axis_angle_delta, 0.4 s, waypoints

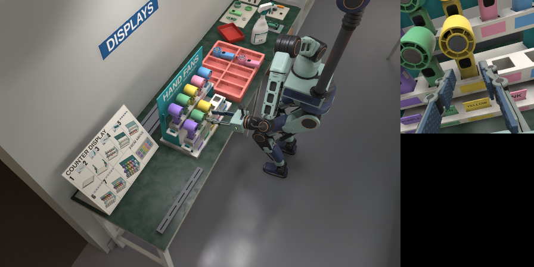R 349 522 111, 95 -3 -32, -3 -100 0, 45. Base. Camera -24 1387 1266, 27 -52 -81, -89 -45 0

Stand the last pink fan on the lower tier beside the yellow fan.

position: -4.6 -4.6 1.9; rotation: 0.01 1.00 0.02 9.6; gripper: 4.6
base: 0.0 0.0 0.0
